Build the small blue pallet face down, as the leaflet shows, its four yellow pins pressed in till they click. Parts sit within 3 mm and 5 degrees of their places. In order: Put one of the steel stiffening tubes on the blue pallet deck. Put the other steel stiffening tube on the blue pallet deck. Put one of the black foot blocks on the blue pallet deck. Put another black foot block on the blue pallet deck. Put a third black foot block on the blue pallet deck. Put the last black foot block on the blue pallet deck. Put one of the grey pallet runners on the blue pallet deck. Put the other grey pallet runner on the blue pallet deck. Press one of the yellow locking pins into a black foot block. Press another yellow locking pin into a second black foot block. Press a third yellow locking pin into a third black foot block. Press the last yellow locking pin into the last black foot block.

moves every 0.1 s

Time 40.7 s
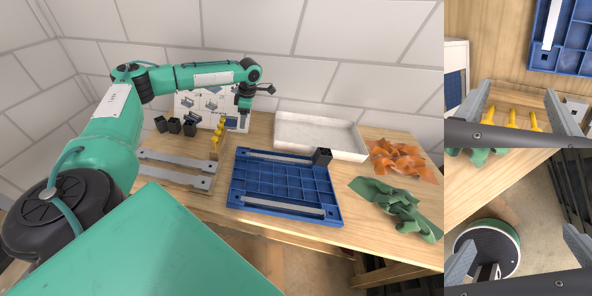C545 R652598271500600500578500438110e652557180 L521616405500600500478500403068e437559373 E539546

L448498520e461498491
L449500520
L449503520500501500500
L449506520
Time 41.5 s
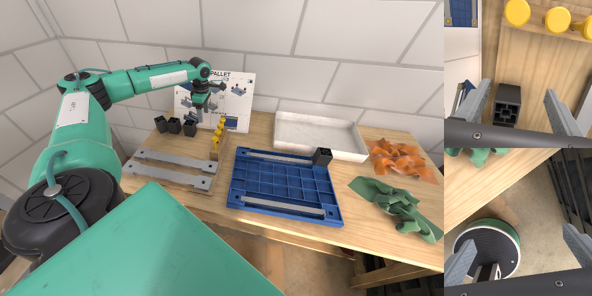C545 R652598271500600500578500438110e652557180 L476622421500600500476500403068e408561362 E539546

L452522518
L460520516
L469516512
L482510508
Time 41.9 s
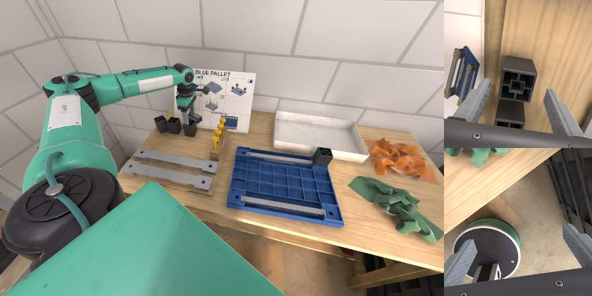C545 R652598271500600500578500438110e653557180 L461629427500600500476500403068e401561358 E539546

hold
hold
L502500500500501500500
hold
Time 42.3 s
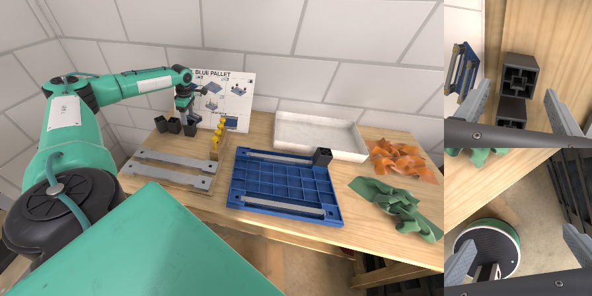C545 R652598271500600500578500438110e652557180 L460629428500600500475500403068e400561358 E539546

hold
L501509500
L502517500
L502522500
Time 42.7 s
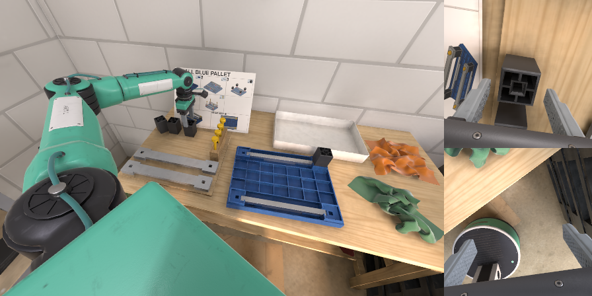C545 R652598271500600500578500438110e652557180 L460634428500600500475500403068e401562358 E539546

L501523500
L500521500
L500515501
L501508501
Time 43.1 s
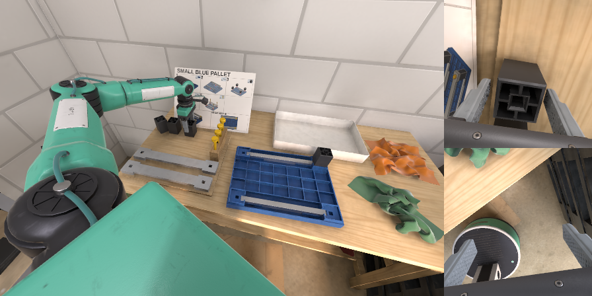C545 R652598271500600500578500438110e652557180 L460642428500600500475500403068e402564359 E539546

hold
hold
L501500500500500500460
L501501500500500500460
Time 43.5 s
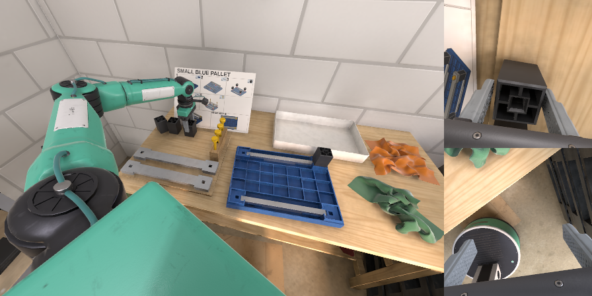C545 R652598271500600500578500438110e652557180 L460642428500600500475500403051e402565359 E539546

L501501501500500500460
L501501501500500500490
L501501500500500500490
L501501500500500500490
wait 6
L502501501
hold
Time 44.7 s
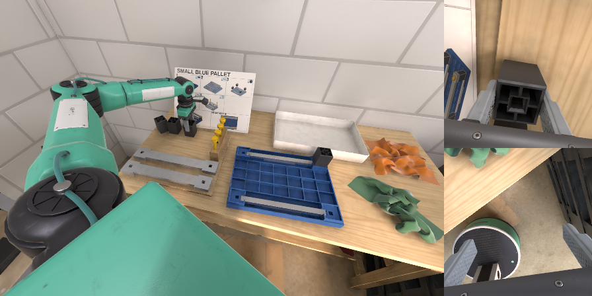C545 R652598271500600500578500438110e652557180 L460642428500600500475500403049e402565359 E539546

hold
hold
L503487499
L505472497
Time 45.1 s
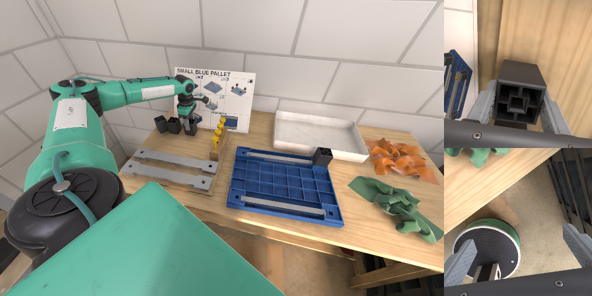C545 R652598271500600500578500438110e652557180 L461638427500600500475500403049e402564359 E539546

L512461492
L519459485e497489499
L525459481e500488501
L529463478
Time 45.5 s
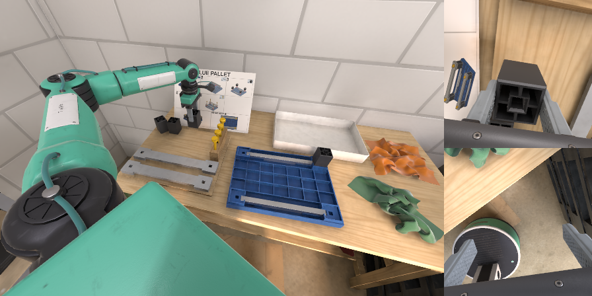C545 R652598271500600500578500438110e652556180 L469620420500600500475501403049e401560358 E539546

L532467476499499500500
L534468475
L535472473
L538475471
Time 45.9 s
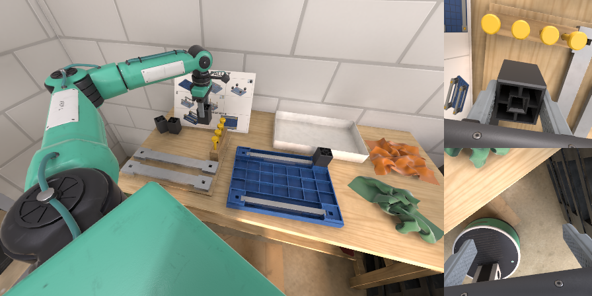C545 R652598271500600500578500438110e652557180 L484607409500600500476500403049e404557360 E539546

L539483470
L541489469500499500500e519494510
L541496468e522495511
L542501467e526498512
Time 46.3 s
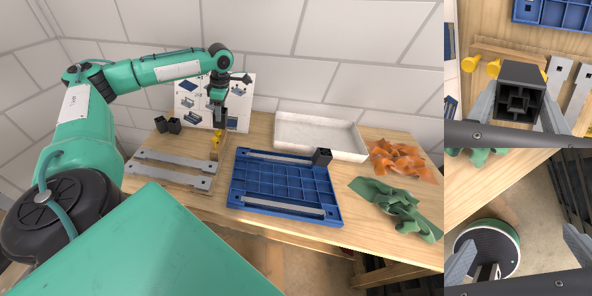C545 R652598271500600500578500438110e652557180 L501603395500600500477500403049e412556365 E539546

L541505467499500500500e528500512
L541507468e528499511
L541509469
L541510468
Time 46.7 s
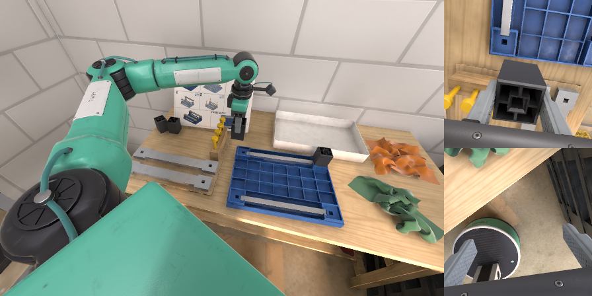C545 R652598271500600500578500438110e652556180 L519605380500600500477500403049e425555370 E539546

L541511468500499500500
L540513468
L540513469e538503507
L540513469e542501505
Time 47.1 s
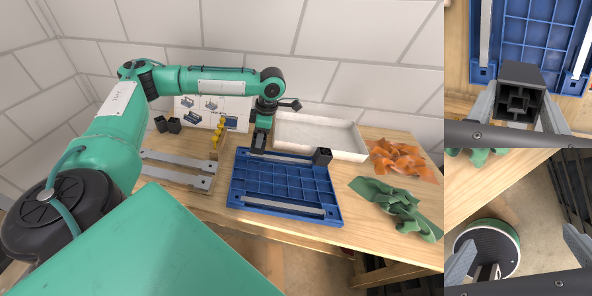C545 R652598271500600500578500438110e652557180 L537611366500600500478500402049e442557374 E539546

L541513469e543502504
L540513469499499499500
L540513468
L540513469500499500500
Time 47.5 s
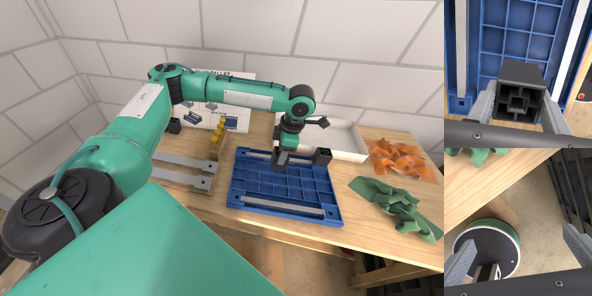C545 R652598271500600500578500438110e652557180 L554616352500600499479499402049e462560375 E539546

L540513469
L540514468e548506491
L540513469e546504489
L541513469e547505486
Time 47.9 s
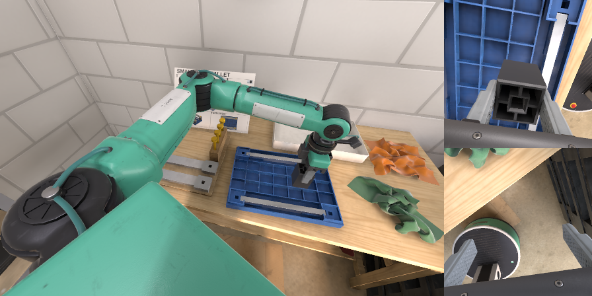C545 R652598271500600500578500438110e652556180 L572622338499600500480499402049e483562371 E539546

L540514470500499499500
L539514470
L538515470
L537515471
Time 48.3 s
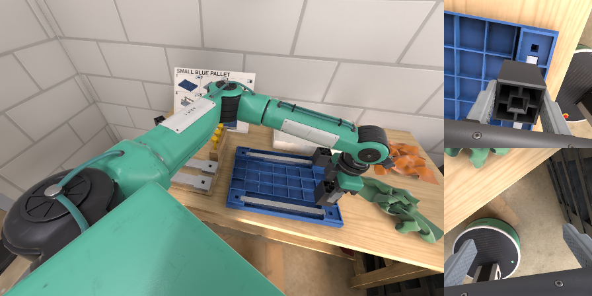C545 R652598271500600500578500438110e652557180 L589628324500600500480500402049e502567363 E539546

L529514477e531506481
L519511485
L509506494
hold
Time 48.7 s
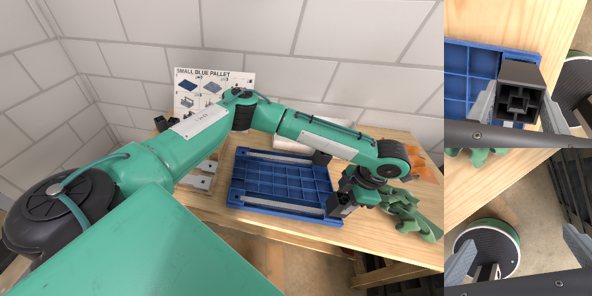C545 R652598271500600500578500438110e652556180 L596631318500600500480500402049e512569357 E539546

hold
hold
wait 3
L499500502
hold
